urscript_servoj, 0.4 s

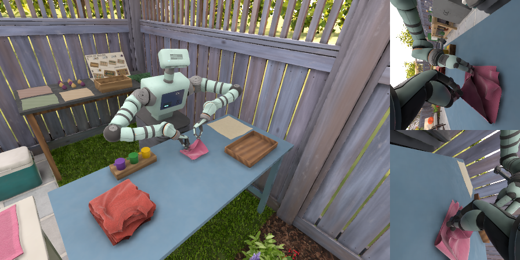R joints 61 69 -64 136 65 -47 4, 411 -91 16, 35 7 -94, 1 100 8, 0, tips 14 46 103, 19 40 105, 6 41 105. L joints 93 56 -79 126 70 -42 -2, 454 -18 93, 51 -19 -84, 29 96 -3, 0, tips 12 -43 100, 20 -41 103, 3 -45 104. Torso joints 141. Base. Camera 1177 -715 775, -63 57 -53, 65 76 4
servoj([1.0625, 1.2058, -1.1142, 2.3733, 1.1361, -0.8234, 0.0702]) # right
rq_move(255) # right
set_thumb([0.014, 0.046, 0.103]) # right
set_index([0.019, 0.040, 0.105]) # right
set_middle([0.006, 0.041, 0.105]) # right
servoj([1.6167, 0.9755, -1.3826, 2.2038, 1.2233, -0.7273, -0.0417]) # left
rq_move(255) # left
set_thumb([0.012, -0.043, 0.100]) # left
set_index([0.020, -0.041, 0.103]) # left
set_middle([0.003, -0.045, 0.104]) # left
set_torso([0.141])
set_base([0.000, 0.000, 0.0000])

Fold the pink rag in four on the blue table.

servoj([1.0661, 1.2090, -1.1118, 2.3778, 1.1393, -0.8256, 0.0732]) # right
set_thumb([0.016, 0.065, 0.093]) # right
set_index([0.016, 0.023, 0.096]) # right
set_middle([0.004, 0.033, 0.100]) # right
servoj([1.7577, 0.9440, -1.4406, 2.0382, 1.5470, -0.7283, -0.0925]) # left
set_thumb([0.016, -0.053, 0.094]) # left
set_index([0.017, -0.034, 0.098]) # left
set_middle([0.004, -0.039, 0.101]) # left
set_torso([0.140])
set_base([0.000, 0.000, 0.0003])
